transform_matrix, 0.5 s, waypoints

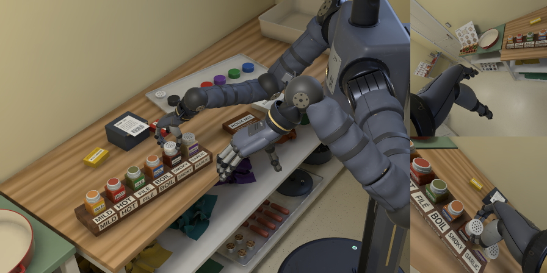R 620 -88 120, 1 2 -100, 90 -44 0, 38, tips 15 18 124, 24 72 126, 6 71 125, -10 43 56, -22 41 51. L 374 440 463, 0 0 -100, -100 0 0, 96, tips 15 12 123, 21 -106 124, 4 -106 125, -13 -107 122, -28 -104 102. Base. Camera 409 1328 1238, 5 -79 -61, -100 -1 -6
right matrix: 0.435 0.900 0.008 0.620 0.900 -0.435 0.024 -0.088 0.025 -0.003 -1.000 0.120; gripper: 0.038; thumb: 0.015 0.018 0.124; index: 0.024 0.072 0.126; middle: 0.006 0.071 0.125; ring: -0.010 0.043 0.056; little: -0.022 0.041 0.051
left matrix: -0.001 -1.000 0.000 0.374 -1.000 0.001 -0.001 0.440 0.001 0.000 -1.000 0.463; gripper: 0.096; thumb: 0.015 0.012 0.123; index: 0.021 -0.106 0.124; middle: 0.004 -0.106 0.125; ring: -0.013 -0.107 0.122; little: -0.028 -0.104 0.102
base: 0.000 0.000 0.000

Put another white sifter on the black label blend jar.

right matrix: 0.435 0.900 0.009 0.620 0.900 -0.435 0.026 -0.087 0.027 -0.004 -1.000 0.112; gripper: 0.042; thumb: 0.015 0.016 0.125; index: 0.024 0.074 0.126; middle: 0.006 0.074 0.125; little: -0.021 0.041 0.051
left matrix: -0.001 -1.000 0.001 0.374 -1.000 0.001 -0.001 0.440 0.001 -0.001 -1.000 0.463
